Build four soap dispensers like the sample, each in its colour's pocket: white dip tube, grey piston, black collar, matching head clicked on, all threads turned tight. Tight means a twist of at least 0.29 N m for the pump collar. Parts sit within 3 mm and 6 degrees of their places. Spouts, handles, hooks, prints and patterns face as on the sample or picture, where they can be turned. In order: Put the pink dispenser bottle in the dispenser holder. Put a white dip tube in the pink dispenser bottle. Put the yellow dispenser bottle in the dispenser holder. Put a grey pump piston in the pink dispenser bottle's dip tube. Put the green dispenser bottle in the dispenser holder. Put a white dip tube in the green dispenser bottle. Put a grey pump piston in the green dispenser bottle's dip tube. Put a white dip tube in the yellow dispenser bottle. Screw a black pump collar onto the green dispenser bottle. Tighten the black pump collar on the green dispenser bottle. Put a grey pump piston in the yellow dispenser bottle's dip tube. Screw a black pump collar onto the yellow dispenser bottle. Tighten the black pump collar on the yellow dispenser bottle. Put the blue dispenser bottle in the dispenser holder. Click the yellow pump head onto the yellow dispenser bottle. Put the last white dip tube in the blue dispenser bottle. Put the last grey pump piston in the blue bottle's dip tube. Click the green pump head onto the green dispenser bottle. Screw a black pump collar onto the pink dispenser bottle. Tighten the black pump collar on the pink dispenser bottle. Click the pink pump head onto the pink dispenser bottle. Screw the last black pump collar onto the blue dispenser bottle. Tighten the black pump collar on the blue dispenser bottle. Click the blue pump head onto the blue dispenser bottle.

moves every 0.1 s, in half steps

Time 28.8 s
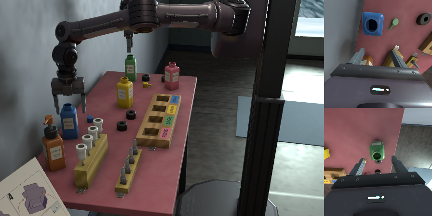C527 R458653713500600500501500600080e528556718 L417660547500600500599500512080e486566528

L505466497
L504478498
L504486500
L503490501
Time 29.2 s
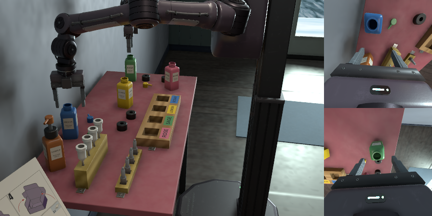C527 R458653713500600500501500600080e528556718 L417654546500600500599500513080e487563527

hold
hold
hold
L501488488500504500500
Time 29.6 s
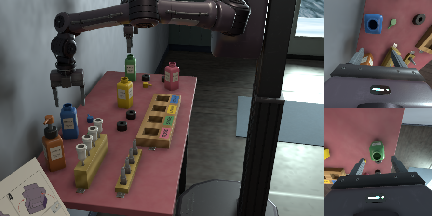C527 R458653713500600500501500600080e528556718 L417653547500600500599500512080e487563527

L498474477500510500475
L495458465502518499500
L491450458502528499500
L490450459501528502500
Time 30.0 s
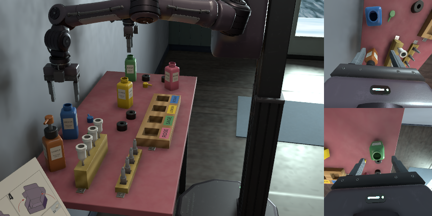C527 R458653713500600500501500600080e528556718 L415645540501600501600499498072e487559528

L493456466499522503500
L497468475500514500500
L499480483500508500500
L501490488500504500500
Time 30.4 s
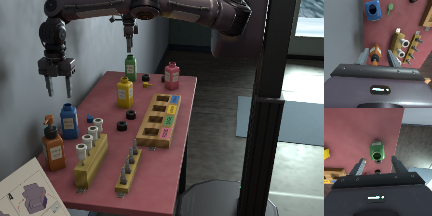C527 R458653713500600500501500600080e528556718 L412637534500600501599500486055e488556529

L504492494500502500500
hold
hold
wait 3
L506502499
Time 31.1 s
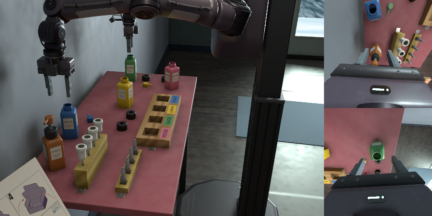C527 R458653713500600500501500600080e528556718 L412637533500600501599500485055e488556529

hold
hold
hold
B498503500
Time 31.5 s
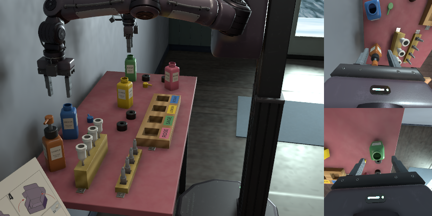C527 R458653713500600500501500600080e528556718 L412637533500600501599500485055e488556529

B492511500
B484522500
L511498490500500500500 B476532501
B469540501
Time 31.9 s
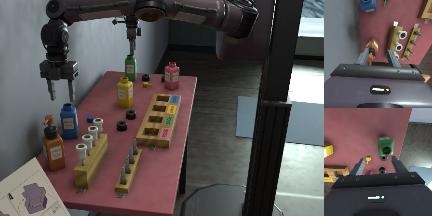C527 R464653701500600499501501600080e534556709 L419637522501600500599499485055e493556519

B465546501
B465548501
B466545501
B470540500
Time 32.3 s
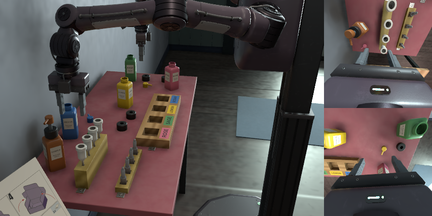C527 R476652677500600500501500600080e545556686 L432637497500600501599500486055e505556497

B475533500
B483523500
B491512501
hold
